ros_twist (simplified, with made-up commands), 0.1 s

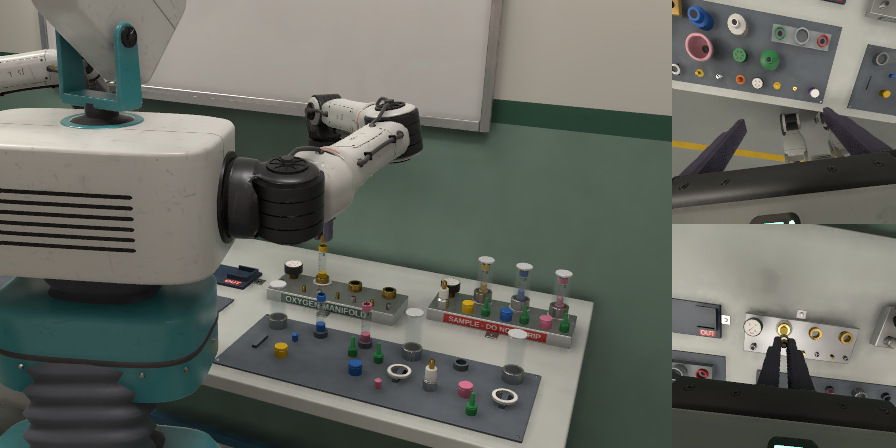R 598 -233 899, 0 0 -100, -31 -95 0, 10. L 366 141 1008, 0 0 -100, 0 -100 0, 128. Base. Camera -821 -373 1435, 94 8 -34, 9 -100 3

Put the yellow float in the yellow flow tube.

right_twist: {linear: {x: 0.000, y: -0.002, z: -0.019}, angular: {x: 0.00, y: 0.00, z: 0.00}}
right_gripper: {position: 0.008}
left_twist: {linear: {x: 0.000, y: 0.000, z: 0.000}, angular: {x: 0.00, y: 0.00, z: 0.00}}
left_gripper: {position: 0.128}
cmd_vel: {linear: {x: 0.000, y: 0.000}, angular: {z: 0.00}}
